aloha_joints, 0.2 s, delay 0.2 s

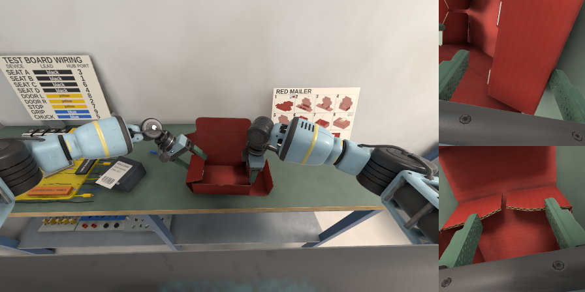R joints 79 30 -82 92 73 -88 -28, 468 -135 77, -1 1 -100, -100 3 1, 72. L joints 89 36 -98 82 -59 51 -155, 501 88 105, -5 -65 -76, 6 75 -65, 93. Torso joints 511. Base. Head -1 45. Camera 100 -1 589, 71 -2 -70, -2 -100 0
[1.545, 0.624, -1.711, 1.432, -1.030, 0.883, -2.699, 0.84, 1.379, 0.519, -1.427, 1.597, 1.280, -1.536, -0.483, 0.65, 0.511, 0.000, 0.000, 0.000, -0.022, 0.784]

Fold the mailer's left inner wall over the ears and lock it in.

[1.528, 0.610, -1.715, 1.412, -1.045, 0.871, -2.709, 0.41, 1.362, 0.519, -1.441, 1.591, 1.251, -1.509, -0.476, 0.66, 0.509, 0.000, 0.000, 0.000, -0.024, 0.784]
